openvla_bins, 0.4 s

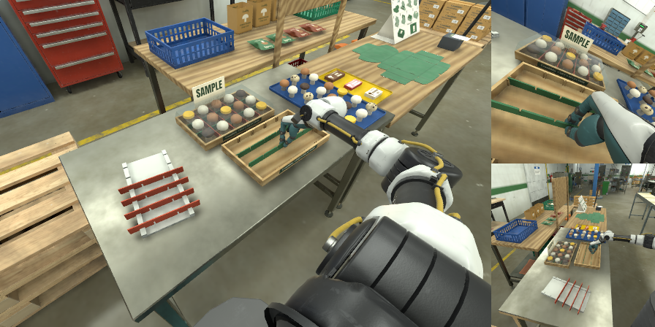R 140 -78 871, -20 73 66, -49 -65 58, 0, tips 15 37 125, 23 50 126, 6 54 125, -9 41 63, -21 39 57. Base. Head -43 46. Camera 1471, 1 -68 -73

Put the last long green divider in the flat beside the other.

128 134 135 128 128 128 1 128 128 128 128 128 128 128 128 128 128 128 128 128 128 128 128 128 128 128 128
